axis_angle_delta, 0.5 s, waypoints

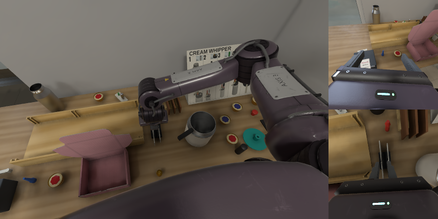R 448 -76 975, 34 -6 -94, -17 -99 0, 21. L 256 557 1089, 80 -34 -50, -40 -92 -1, 110. Base. Head -18 56. Camera 121 -18 1570, 53 -17 -83, -31 -95 0

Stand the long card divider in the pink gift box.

right position: -2.3 1.3 0.0; rotation: 0.12 0.81 0.57 0.7
left position: 0.0 0.0 0.0; rotation: 0.94 -0.33 0.03 0.1
base: 0.0 0.0 0.0
